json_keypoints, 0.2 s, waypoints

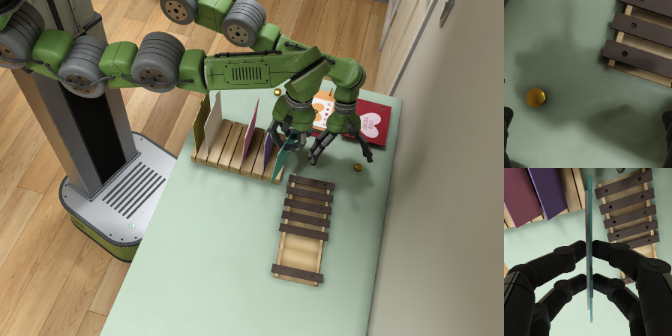R 634 76 272, -3 -1 -100, 99 13 -3, 0, tips 18 -6 146, 18 9 146, -18 8 146, -18 -6 146. L 732 252 60, 33 -38 -86, -75 -66 0, 126, tips 18 83 141, 18 -83 141, -18 -82 141, -18 83 141. Base. Camera 904 -540 1219, -26 45 -85, 81 58 6
{"right": {"points": [637.6, 76.4, 392.0, 623.8, 74.5, 272.4, 643.7, 77.1, 271.7], "thumb": [18.4, -5.9, 145.6], "index": [18.4, 8.5, 145.7], "middle": [-18.4, 8.1, 145.8], "ring": [-18.4, -6.3, 145.8]}, "left": {"points": [692.2, 297.2, 163.8, 677.2, 203.7, 60.1, 787.2, 299.9, 60.3], "thumb": [18.3, 82.6, 141.2], "index": [18.4, -82.6, 141.2], "middle": [-18.4, -82.3, 141.4], "ring": [-18.4, 83.3, 141.2]}, "base": [0.0, 0.0, 0.000]}

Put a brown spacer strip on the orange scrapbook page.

{"right": {"points": [637.5, 77.5, 392.2, 623.7, 75.6, 272.6, 643.6, 78.2, 271.9], "thumb": [18.4, 16.1, 132.6], "index": [18.4, -25.1, 123.5], "middle": [-18.4, -25.5, 123.3], "ring": [-18.4, 25.7, 123.8]}, "left": {"points": [692.1, 298.1, 163.6, 676.9, 204.6, 59.9, 787.0, 300.7, 60.1], "thumb": [18.3, 82.0, 142.1], "index": [18.4, -82.7, 141.1], "middle": [-18.4, -82.6, 141.3], "ring": [-18.4, 82.6, 141.5]}, "base": [0.0, -2.7, -0.035]}
